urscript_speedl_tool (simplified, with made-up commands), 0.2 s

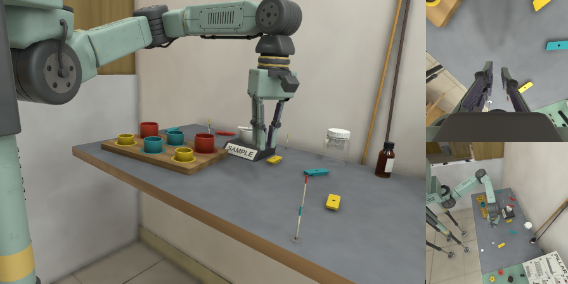R 122 163 616, 0 100 0, 96 0 28, 17. Base. Camera 273, 2 27 96, 100 -6 0

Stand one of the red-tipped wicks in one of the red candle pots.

speedl(in_tool([-0.215, 0.070, 0.007, 0.00, 0.00, 0.00]), a=5)
rq_move(218)
set_base([0.000, 0.000, 0.00])
